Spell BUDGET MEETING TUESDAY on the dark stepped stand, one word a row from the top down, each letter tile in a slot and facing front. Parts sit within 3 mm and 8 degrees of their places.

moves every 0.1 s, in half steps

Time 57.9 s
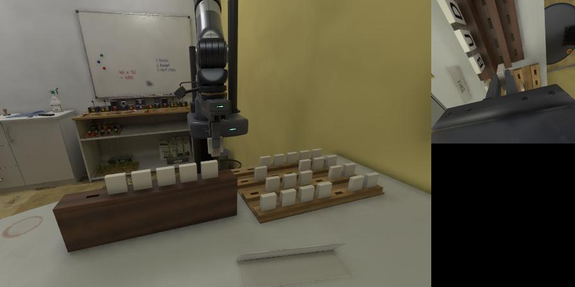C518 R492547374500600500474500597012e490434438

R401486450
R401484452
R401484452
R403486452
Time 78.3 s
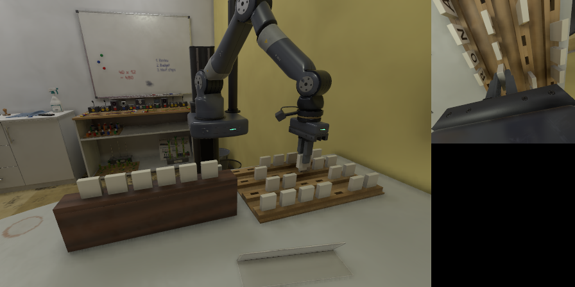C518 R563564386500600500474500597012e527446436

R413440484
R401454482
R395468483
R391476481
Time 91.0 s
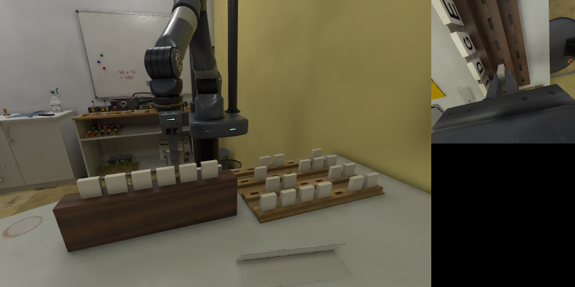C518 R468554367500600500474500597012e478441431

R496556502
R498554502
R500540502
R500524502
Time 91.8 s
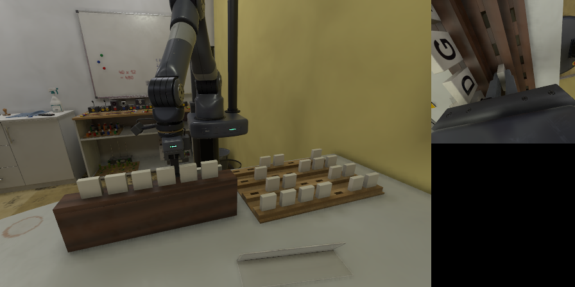C518 R467569367500600500474500597012e477448424

hold
R500500500500500500510
R500500500500500500509
hold
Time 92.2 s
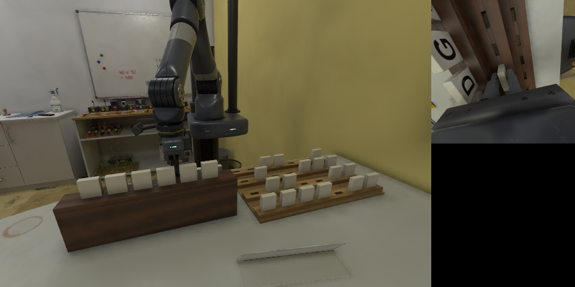C518 R467569367500600500474500597021e477448424

hold
R498484502
R500462502
R511444507
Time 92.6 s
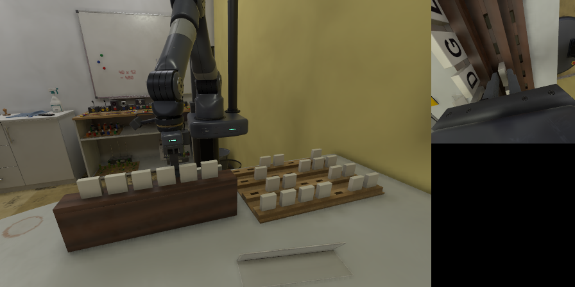C518 R468564367500600500474500597021e477446426

R527438512
R554446523
R578470533
R593492538
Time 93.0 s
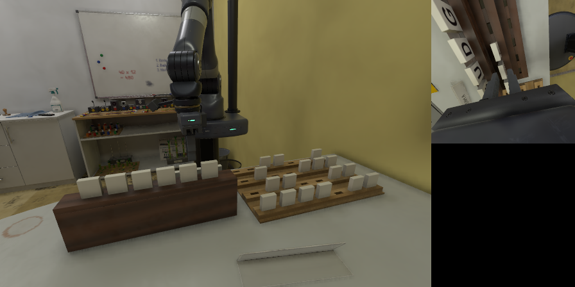C518 R481555372500600500474500597021e484438433

R599506542
R599512542
R599514542
R597514540
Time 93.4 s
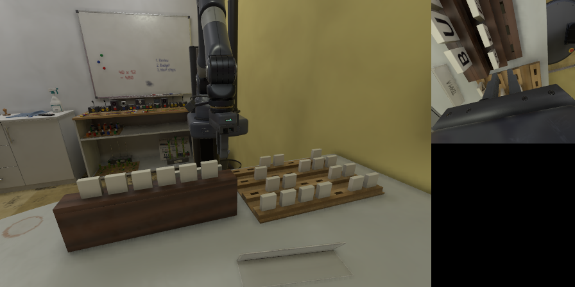C518 R503557381500600500474500597021e495436436

R599514540
R597514540
R597514540500500500500
R597514540
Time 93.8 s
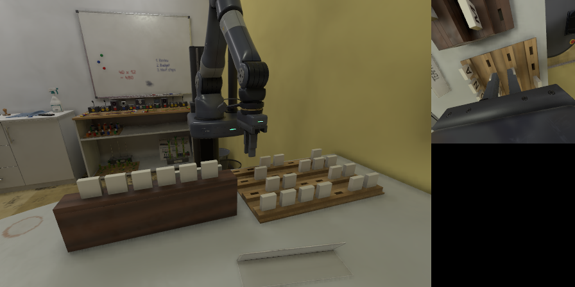C518 R525561390499600500474500597021e506436439

R597514540
R597514540
R597514540
R597514540
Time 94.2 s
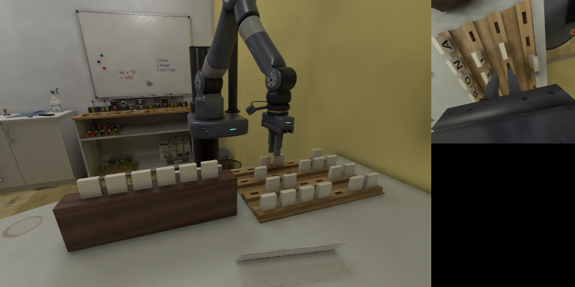C518 R547564398499600500474500597021e519438441

R597514540
R597514540
R595516540
R586518534
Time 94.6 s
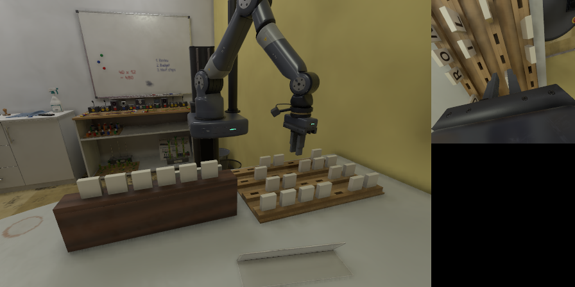C518 R569568407499600500474500597021e531442445

R566522528
R545522519
R523518509
R506512504
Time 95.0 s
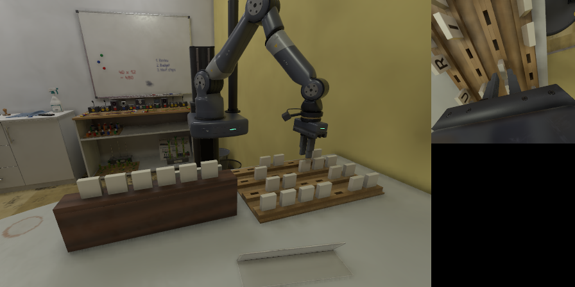C518 R577573410500600500474500597021e539447445

hold
hold
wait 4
R496498500
hold
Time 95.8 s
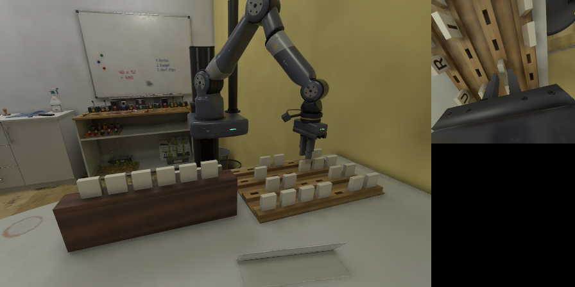C518 R577573410500600500474500597021e539447445

R498500500
hold
R498502500
R500518500
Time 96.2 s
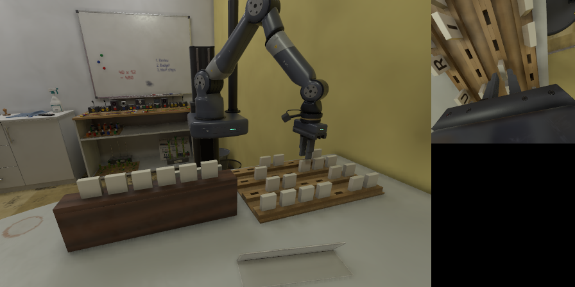C518 R577573410500600500474500597021e539448445

R500538500
R500542500
R498536500
R498520500
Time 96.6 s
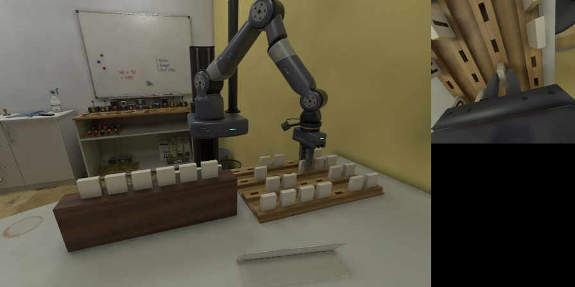C518 R578582410500600500474500597021e542453442

hold
hold
R498498502500500500479
hold
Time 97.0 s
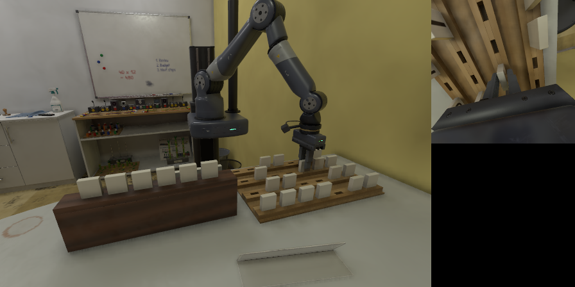C518 R578583410500600500474500597016e543454442

hold
hold
R498496500
R498476500
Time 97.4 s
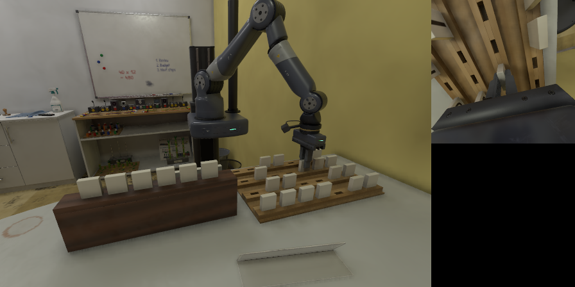C518 R578582410500600500474500597012e543454442

R496450500
R482426495
R463416488
R440426478
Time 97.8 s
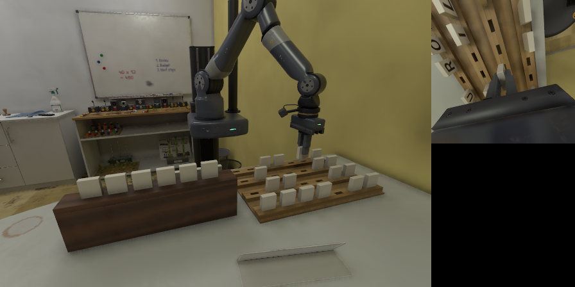C518 R572566408500600500474500597012e535444446

R420442471
R408460468
R404472466
R401480462
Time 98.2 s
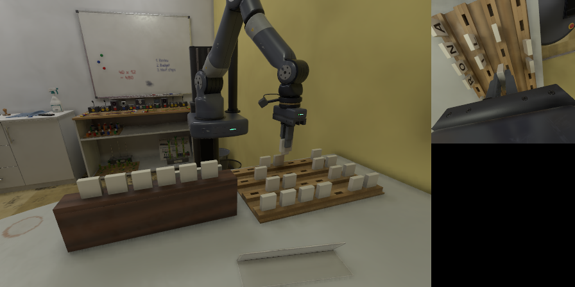C518 R552558400500600500474500597012e522436446

R399486462
R399488464
R399486462
R401486464
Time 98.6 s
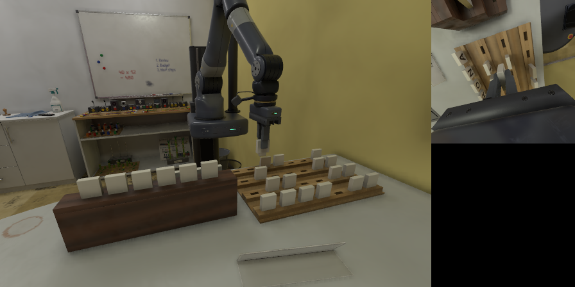C518 R530556392500600500474500597012e510433443

R399486462
R401486464
R399486464
R401486464
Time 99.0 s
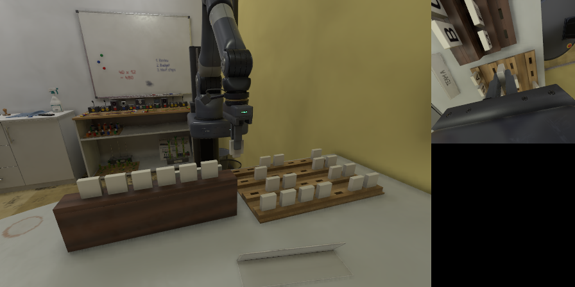C518 R508553384500600500474500597012e499433441

R401486462
R399486462
R399486462
R401488464
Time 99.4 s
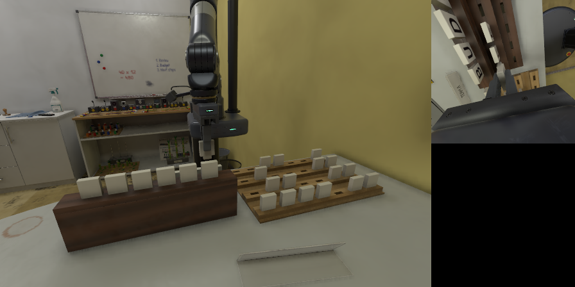C518 R486550375500600500474500597012e489434438

R403488464500500500500
R403486462
R401488462
R410496468
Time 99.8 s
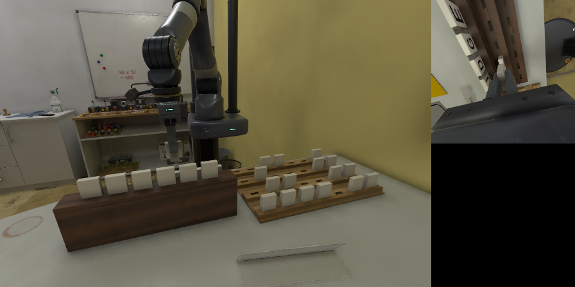C518 R465548367500600501474500597012e479438434

R422506473
R447514481
R473518490
R488516497
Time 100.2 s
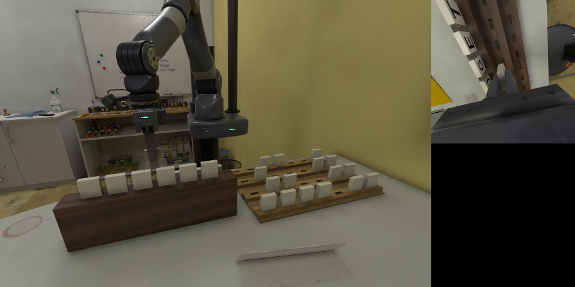C518 R455551363500600501474500597012e472443430

R496510500498500500500
hold
hold
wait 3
R502498502
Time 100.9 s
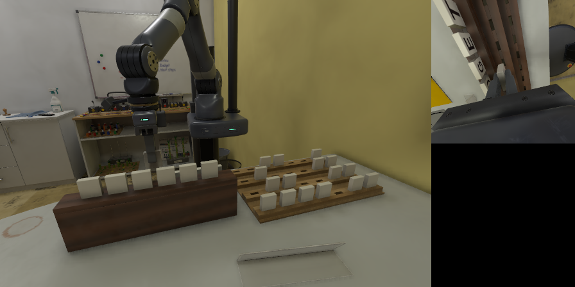C518 R454552363500600500474500597012e472443430

hold
R502500502
hold
hold
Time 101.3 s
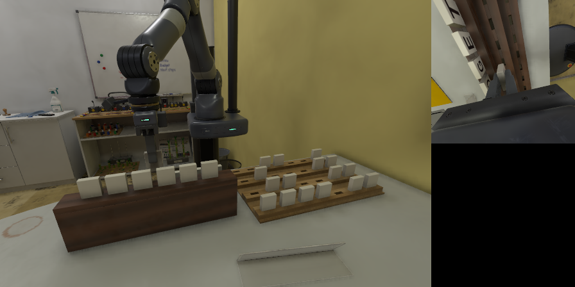C518 R455552363500600500474500597012e472443430

R500522502
R498548504
R498558504
R500552502
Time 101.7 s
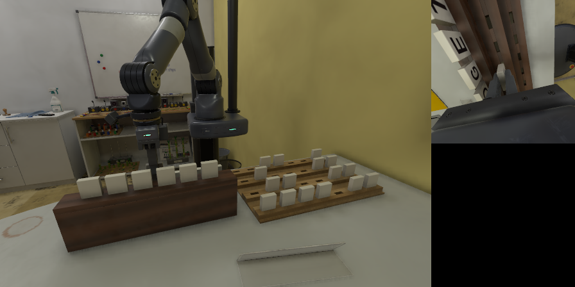C518 R455562364500600500474500597012e471447426

R500540502
R500526502
R500518502
R500516502
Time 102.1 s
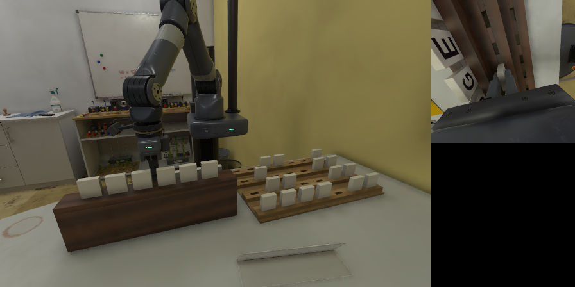C518 R455568364500600500474500597012e470451423

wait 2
R500500502
hold
R500500502500500500510
R500500502500500500509
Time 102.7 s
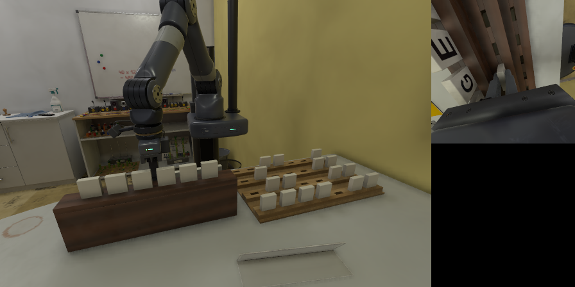C518 R455569364500600500474500597015e470451423

hold
hold
R500494502
R500474500
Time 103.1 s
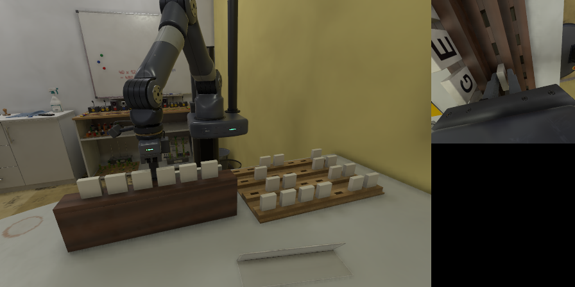C518 R455569364500600500474500597021e470451423

R502452502
R516434505
R535428510
R563442514
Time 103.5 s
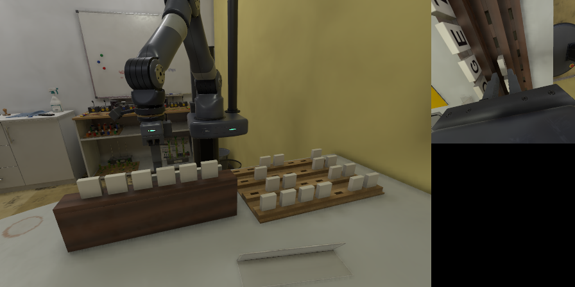C518 R458556364500600500474500597021e474444428

R588466520
R598490522
R602504523
R600514522
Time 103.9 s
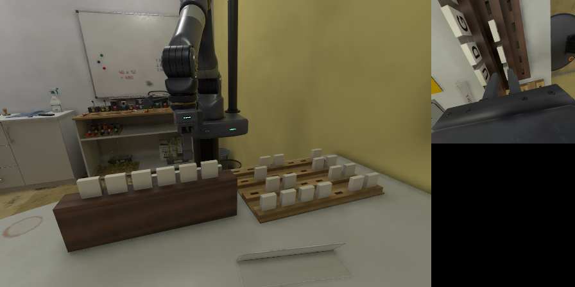C518 R479553369500600500474500597021e484439433

R602518523
R602518523
R598518522
R602518521
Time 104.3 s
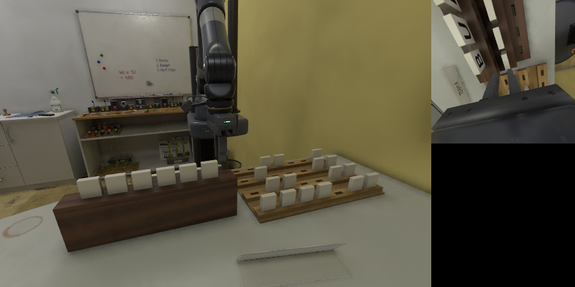C518 R502557373500600500474500597021e495438433

R600518522
R600518524
R598518524
R602518521
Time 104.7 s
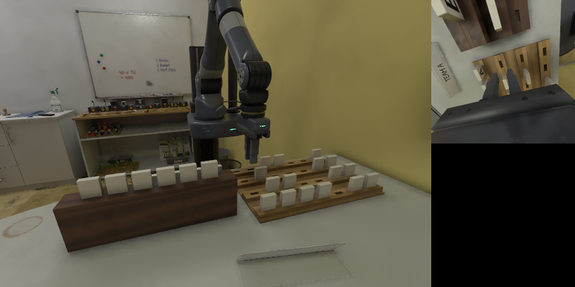C518 R524561378500600500474500597021e507440433

R599518520
R598522522
R596524522
R575530517
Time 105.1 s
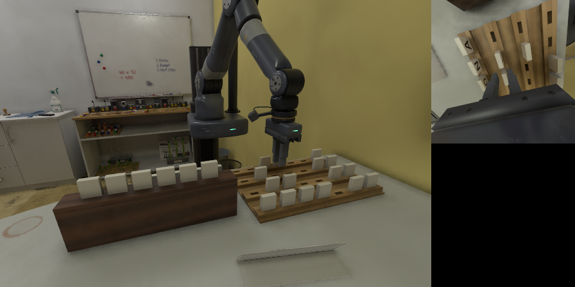C518 R546566382500600500474500597021e520445433

R551532511
R526528506
R510520505
R500510502
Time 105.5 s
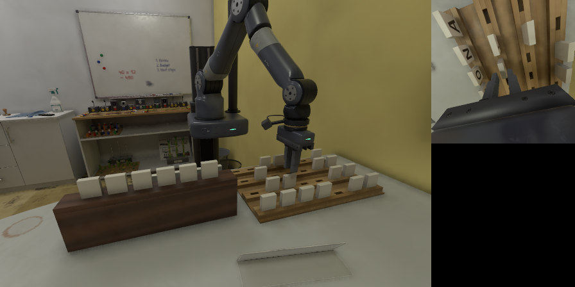C518 R554573384500600500474500597021e525450431

R496502500500500500500
R496498500
hold
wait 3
R496498500
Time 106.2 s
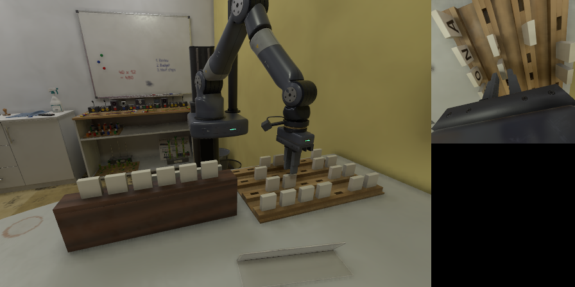C518 R554573384500600500474500597021e525450431

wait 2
R498498502
hold
R498508500
R498528500
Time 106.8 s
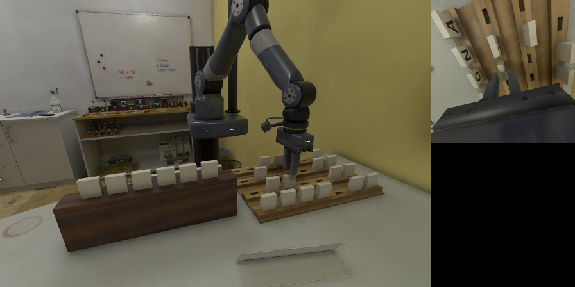C518 R553575384500600500474500597021e525451431

R498542500
R498542500
R498528500
R498510500
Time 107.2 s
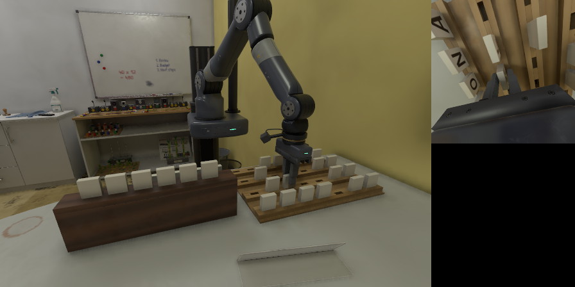C518 R553582383500600500474500597021e527456427

hold
hold
R498498502500500500479
hold
hold
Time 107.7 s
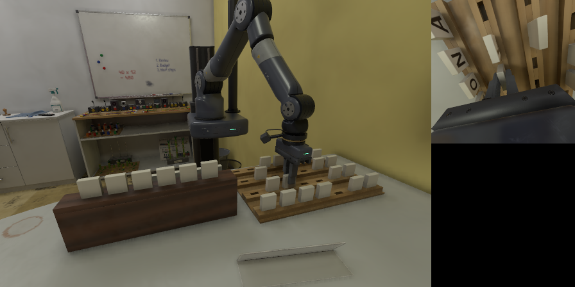C518 R553582383500600500474500597013e527456427

hold
R498494502
R498476500
R498452500
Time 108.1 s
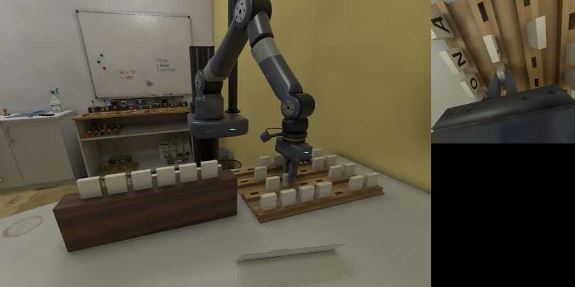C518 R553581383500600500474500597012e527455428

R488428499
R472412496
R447414491
R429430487
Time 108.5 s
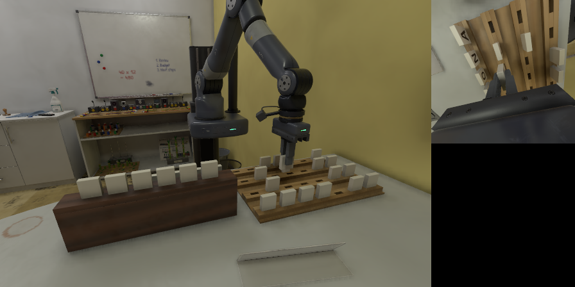C518 R547564382500600500474500597012e520444434

R413444484
R407460482
R401470480
R399478481
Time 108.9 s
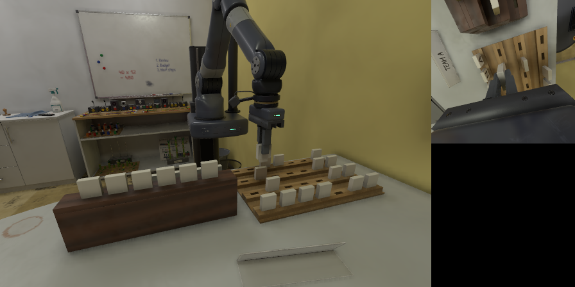C518 R527554378500600500474500597012e507438437

R401484480
R396488479
R396490479500500500500
R396490479
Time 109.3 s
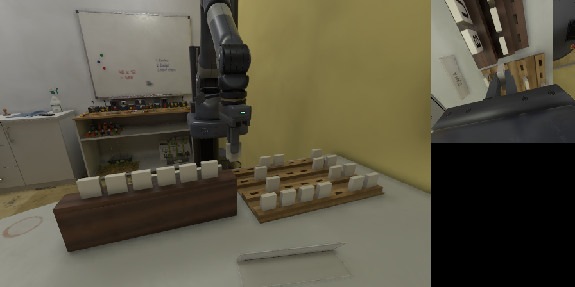C518 R505551373500600500474500597012e496436436

R399490481
R401490480
R396490479
R396492479
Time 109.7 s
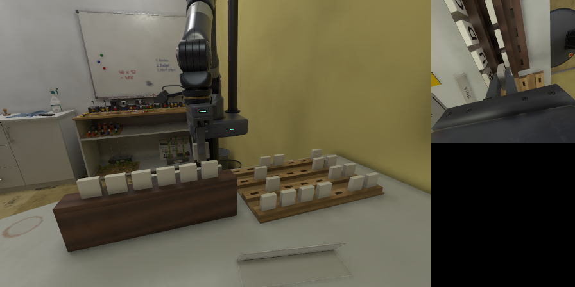C518 R483549368500600500474500597012e486437434

R396492479
R398490479
R401490480
R401492480
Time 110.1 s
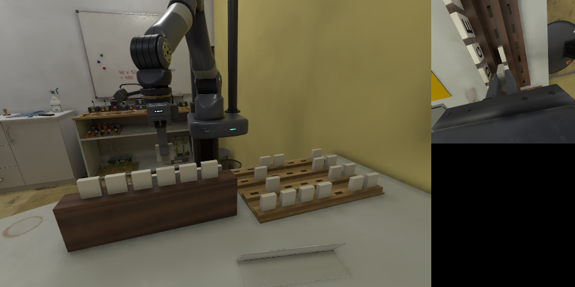C518 R460547364500600500474500597012e475441431

R409500482
R419508485
R447516491
R474520494
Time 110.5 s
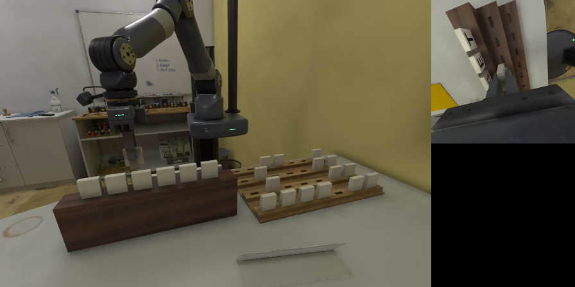C518 R443549360500600500474500597012e466446428

R490516499
R496510500
hold
hold
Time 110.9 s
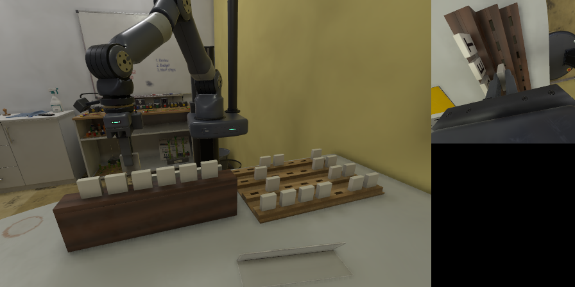C518 R441552360500600500474500597012e465448427

hold
hold
R502498502
R504498504
hold
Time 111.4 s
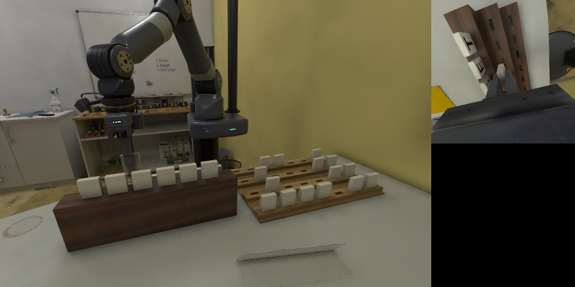C518 R442552360500600500474500597012e466448427

hold
hold
R500524502
R500548504
R498556504
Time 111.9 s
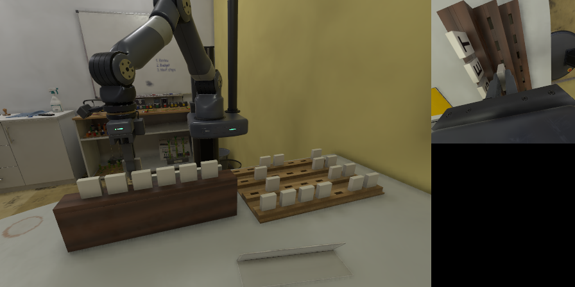C518 R442557360500600500474500597012e465450425

R498552502
R500540502
R502526502
R502518502
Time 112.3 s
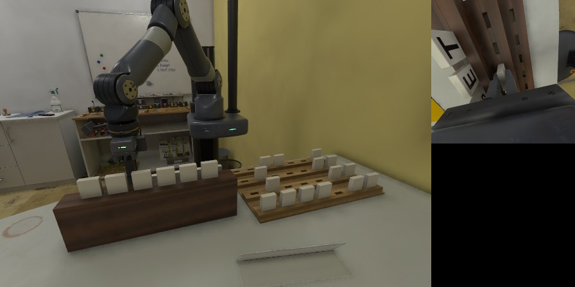C518 R442566360500600500474500597012e464455422

R500514502
R500508502
hold
hold
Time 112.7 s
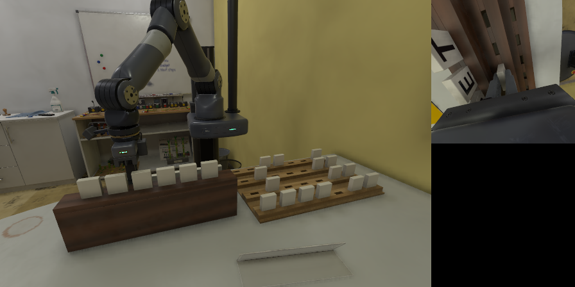C518 R442569360500600500474500597012e463456421

hold
R500498502500500500510
R500498502500500500509
hold
hold
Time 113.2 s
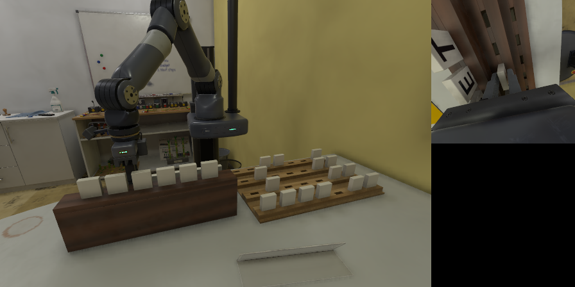C518 R442569360500600500474500597021e463456421

R500486502
R500466502
R508440501
R520420503
